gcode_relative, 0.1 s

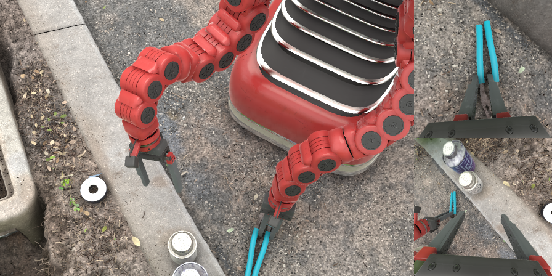R 579 -189 233, 23 35 -91, 19 -93 -31, 80. L 494 66 16, 35 -2 -94, 25 -96 11, 19. Camera 1029 229 1742, -36 -23 -90, -51 86 -2

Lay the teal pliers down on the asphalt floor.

T2 G91 G1 X-3.4 Y1.2 Z10.4
